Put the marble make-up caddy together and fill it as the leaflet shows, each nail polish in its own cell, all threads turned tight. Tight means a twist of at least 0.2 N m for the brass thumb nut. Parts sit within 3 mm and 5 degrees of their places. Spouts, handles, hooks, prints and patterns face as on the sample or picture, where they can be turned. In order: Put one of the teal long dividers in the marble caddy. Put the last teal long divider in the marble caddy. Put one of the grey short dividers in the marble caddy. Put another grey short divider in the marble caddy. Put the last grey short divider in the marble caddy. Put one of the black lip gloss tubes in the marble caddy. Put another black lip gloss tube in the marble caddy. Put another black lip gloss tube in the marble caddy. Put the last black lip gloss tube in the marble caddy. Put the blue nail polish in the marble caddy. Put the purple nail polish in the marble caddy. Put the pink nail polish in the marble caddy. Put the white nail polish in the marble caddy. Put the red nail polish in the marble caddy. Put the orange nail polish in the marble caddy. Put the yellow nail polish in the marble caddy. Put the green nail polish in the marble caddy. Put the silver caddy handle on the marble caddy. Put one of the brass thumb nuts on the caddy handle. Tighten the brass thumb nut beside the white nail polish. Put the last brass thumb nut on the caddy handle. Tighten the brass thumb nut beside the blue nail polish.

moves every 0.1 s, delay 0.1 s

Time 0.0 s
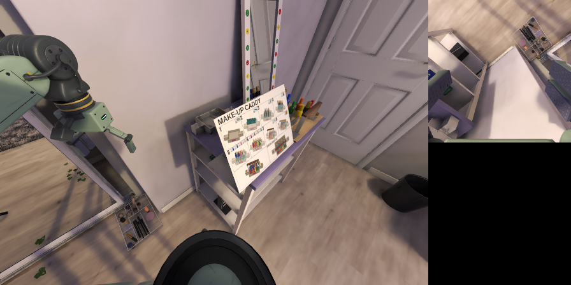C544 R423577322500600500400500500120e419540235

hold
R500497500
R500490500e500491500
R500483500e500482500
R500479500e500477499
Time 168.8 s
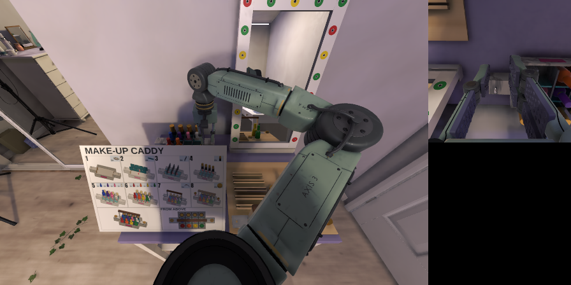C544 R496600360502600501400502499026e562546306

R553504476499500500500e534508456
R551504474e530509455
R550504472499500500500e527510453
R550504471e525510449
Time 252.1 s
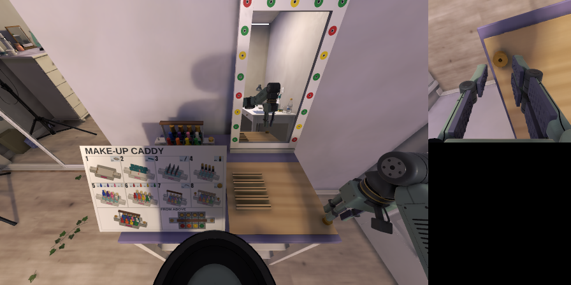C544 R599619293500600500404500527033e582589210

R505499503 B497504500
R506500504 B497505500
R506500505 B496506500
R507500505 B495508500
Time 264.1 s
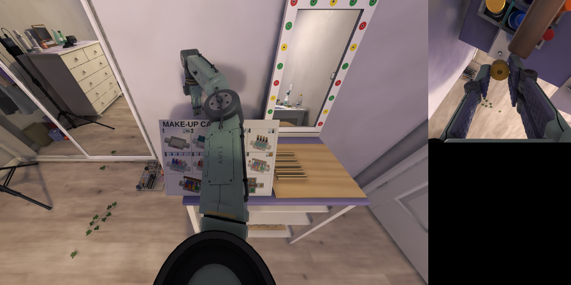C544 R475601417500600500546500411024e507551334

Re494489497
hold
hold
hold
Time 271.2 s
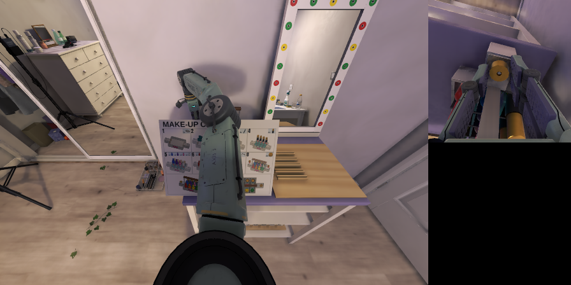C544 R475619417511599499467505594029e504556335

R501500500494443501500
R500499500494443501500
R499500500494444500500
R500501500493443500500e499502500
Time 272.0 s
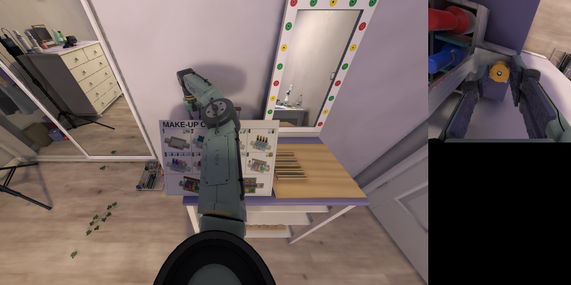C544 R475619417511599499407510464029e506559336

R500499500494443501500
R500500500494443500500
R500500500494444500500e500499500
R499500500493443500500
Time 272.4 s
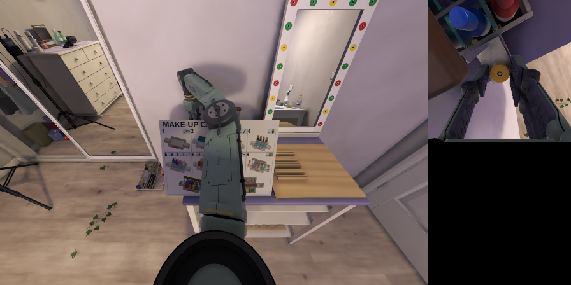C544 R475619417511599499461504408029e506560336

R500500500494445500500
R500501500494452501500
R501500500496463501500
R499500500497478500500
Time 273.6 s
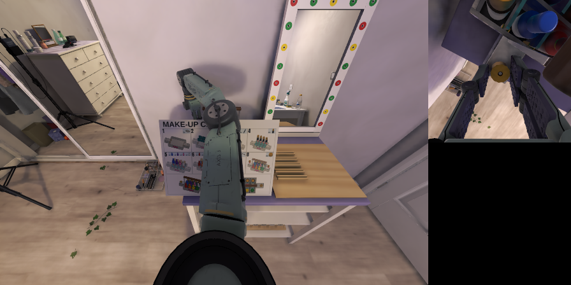C544 R475619417512599499552493415029e506559336

Re494489498
Re493488498
hold
hold
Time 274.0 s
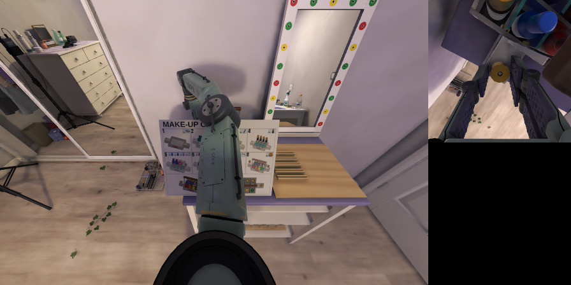C544 R475619417512599499552493415029e504555335

hold
R501500500501513500487
R500500500503528500500
R500500500505542500500e503503501
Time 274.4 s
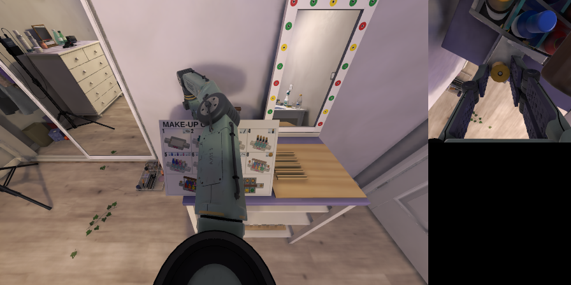C544 R475619417511599499547494412029e503554335

R500500500506551499500
R500501500506555499500
R499500500507556499491
R500501500507557499500
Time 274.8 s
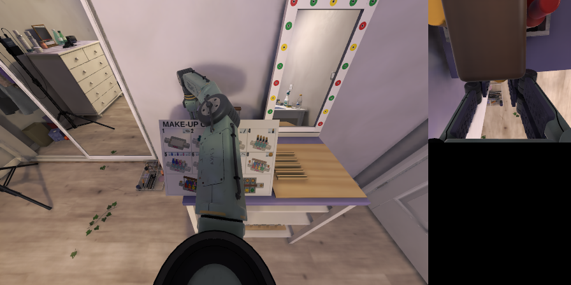C544 R475619417512599499483501402024e504555335

R500500501507557500500
R500500501508557499500
R500500501508556498500
R500500501508556498500
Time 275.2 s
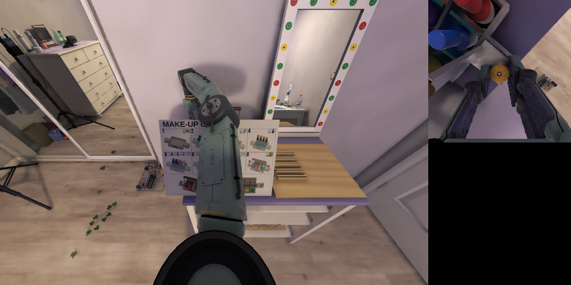C544 R475619417510599498417507445023e504556335

R500500501507558498500
R500500501507557498500
R500500501507557498500
R500499501507557497500
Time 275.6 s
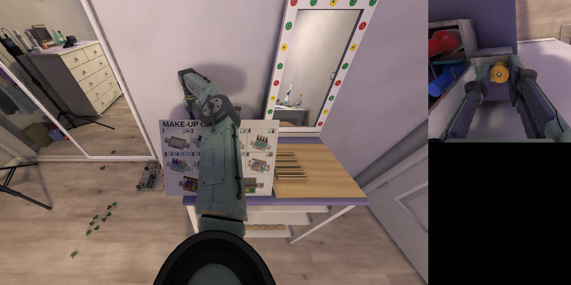C544 R475619417510599498403510521024e504556335

R500499501507557498500
R500499501507557498500
R501499501507557499500
R501499501507558499500
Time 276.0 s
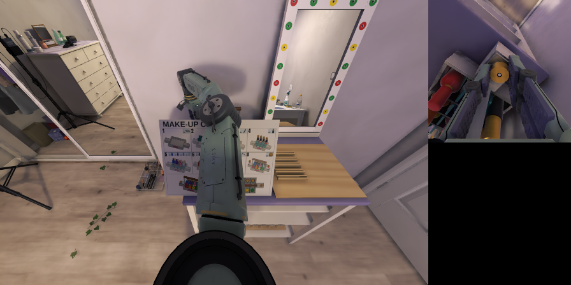C544 R475619417511599499447507585023e505555335

R501499501507556499500e498495499
R501499501507557499500
R501499501507556499500
R501499500506548499500
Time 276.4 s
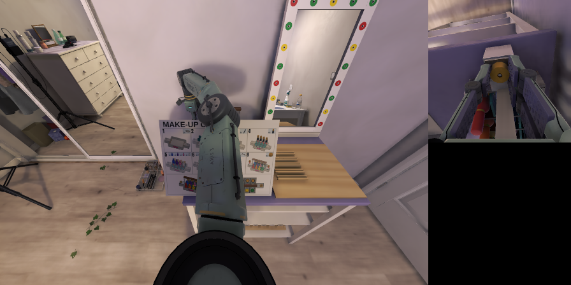C544 R475620417511599499525499597023e504555335

R501499500505539499500e499495499
R501499500503522498500
R501499500502508498500
hold
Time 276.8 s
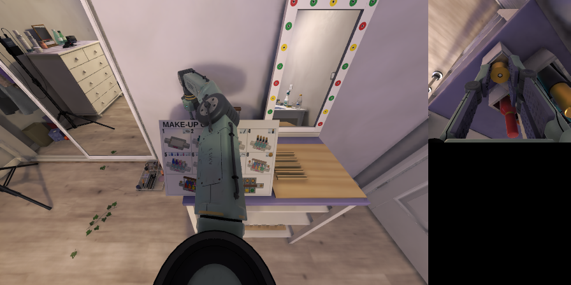C544 R475620417510599498571494570023e503555335

hold
R501499500499487499510
R501499500498472499506
R501499500496458500500
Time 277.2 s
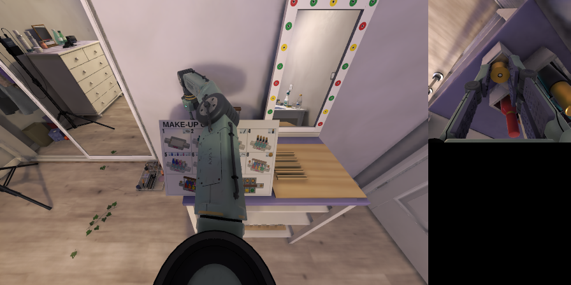C544 R475620417510599498568494573025e503555335

R500500500495450500500e502500500
R500500500494445500500
R499500500494445500500
R500500500494444501500e502502501
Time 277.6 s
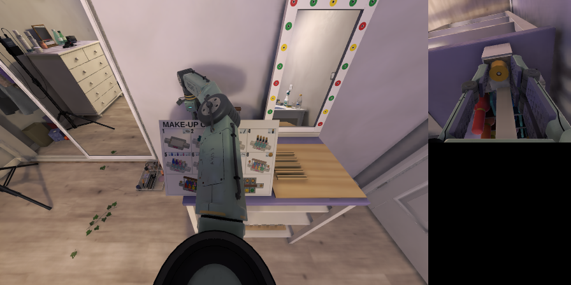C544 R475619417511599499508500600029e504555335

R500500500494445501500
R500500500493444500500
R500500500493445500500e499503500
R500501500493444500500
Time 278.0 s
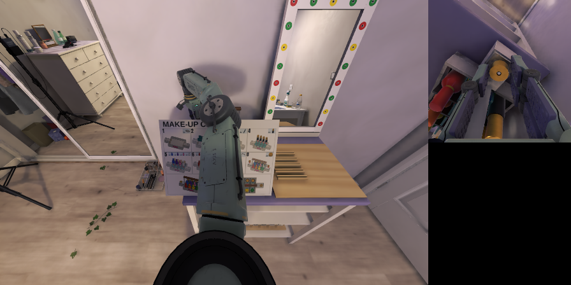C544 R475619417511599499435508576029e505556335

R500500500494443501500
R500500499494443501500e504502501
R501500500494444501500
R500499500493444500500
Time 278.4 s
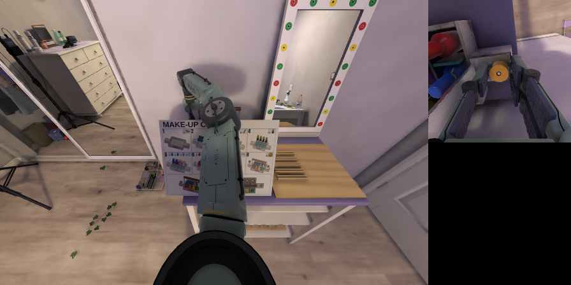C544 R475619417511599499401511507029e506557335

R500500500493443500500e498502501
R499501500494444500500
R500500500494444501500
R500500500493445501500e501502499
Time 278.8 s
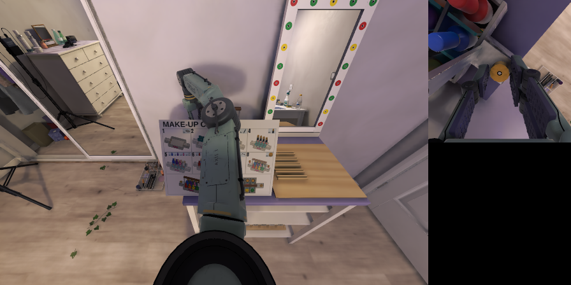C544 R475619417512599499426508433029e506558336

R500500500493445500500
R500500500494443500500
R500500500494446501500e501500500
R501500500495453501500
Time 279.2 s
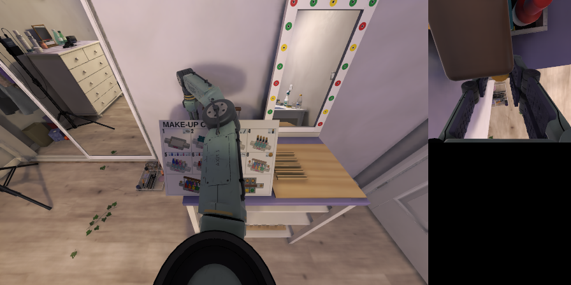C544 R475619417512599499495500400029e506560336

R499499500496463500500
R500500500497479500500
R499500500499492500500
hold
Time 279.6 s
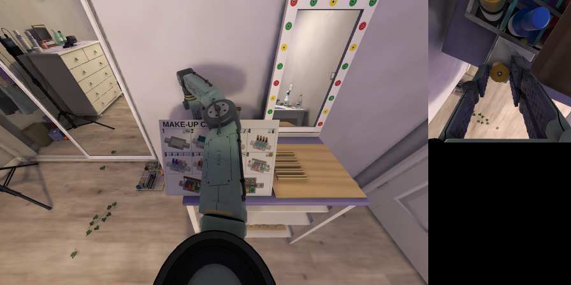C544 R475619417512599499546494411029e506560336

R500500500500500500500
hold
hold
R500500500502513500487
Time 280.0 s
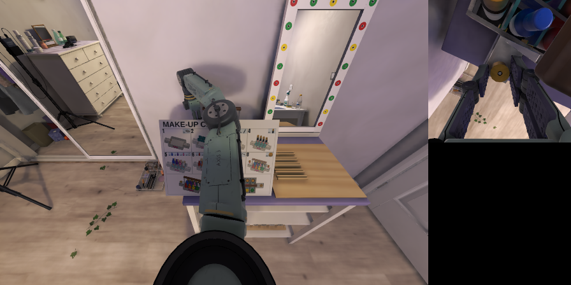C544 R475619417511599499547494412029e506560336

R500500500503528500500
R501500500505542500500
R500500500505550499500e497496498
R500500500506554499500
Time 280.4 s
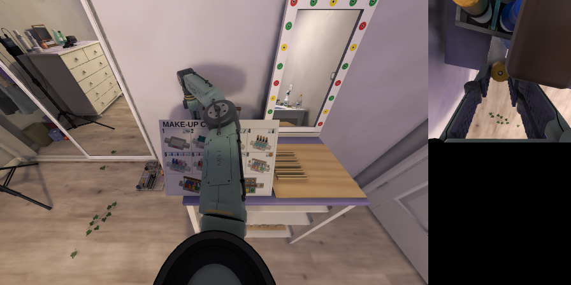C544 R475619417511599499514498401024e506560336

R500500500506555499491
R500500500507557499500
R500500500507556499500e501496498
R500500500507556499500
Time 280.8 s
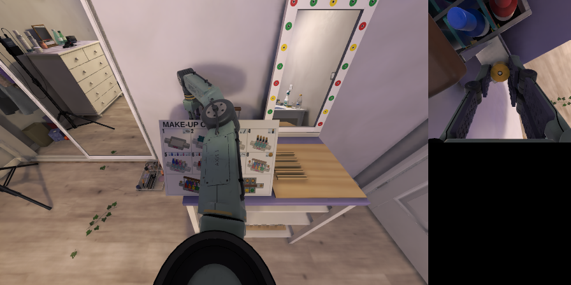C544 R475619417511599498441505419023e505560336

R500500500507556499500
R500500500507556498500e498494499
R500500500507557498500
R500500500507557498500
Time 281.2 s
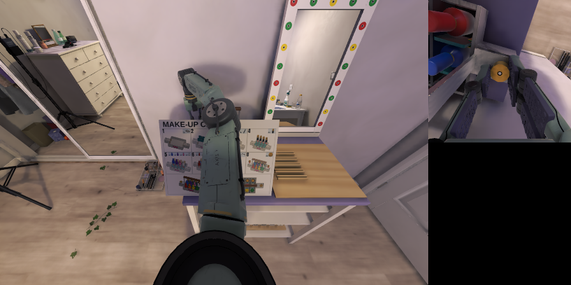C544 R475619417510599498402510485024e505558336

R499500500507557498500
R499500500506556498500e496496498
R499500501506555499500
R500500501506556499500
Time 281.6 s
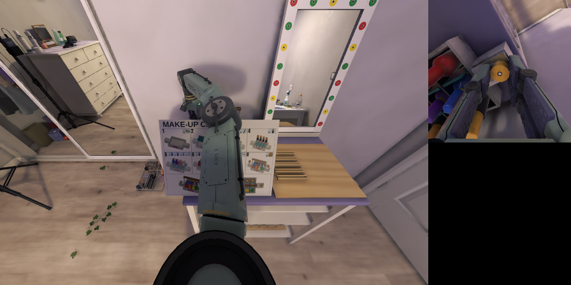C544 R475619417511599499421509560024e505557335

R500500501507556499500e497496500
R500500501507557499500
R500500501507556499500
R500500501507556499500e498496499
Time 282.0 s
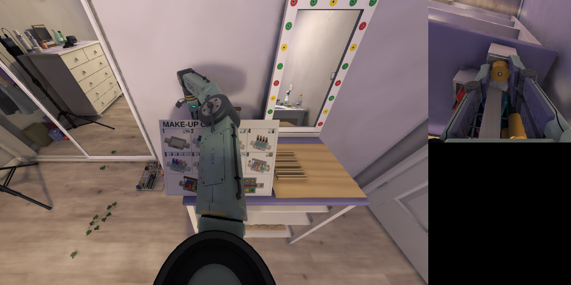C544 R475619417511599499488503599023e504555335

R500500501507555499500
R500500501507547499500
R501500501506537499500
R501500501504522499500
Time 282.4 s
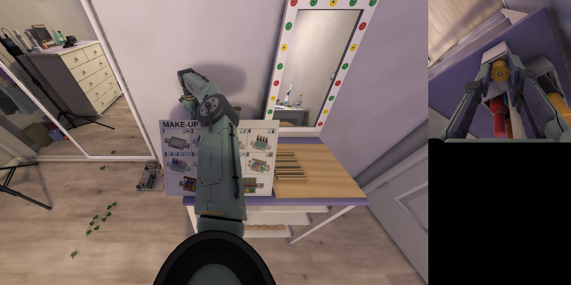C544 R475619417511599498558495581023e503555335

hold
hold
hold
R501500501499487499510e498497498
